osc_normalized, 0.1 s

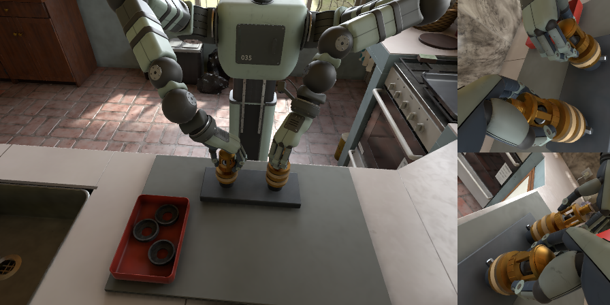R 503 -68 110, 0 0 -100, -11 99 0, 34, tips 11 16 104, 18 63 106, 3 62 105, -11 58 102. L 499 64 138, 0 1 -100, -84 54 0, 35, tips 13 -18 104, 18 -66 105, 3 -66 105, -10 -60 102. Base. Camera 994 -28 610, -73 -5 -69, -8 100 1

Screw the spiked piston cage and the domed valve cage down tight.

[-0.002, 0.001, -0.005, -0.002, 0.002, -0.334, 0.53, 0.000, 0.000, 0.000, 0.000, 0.000, 0.000, 0.000, 0.000, 0.000, 0.000, 0.000, 0.000, 0.000, 0.005, 0.001, 0.003, -0.002, -0.327, 0.50, 0.000, 0.000, 0.000, 0.000, 0.000, 0.000, 0.000, 0.000, 0.000, 0.000, 0.000, 0.000, 0.000, 0.000, 0.000]
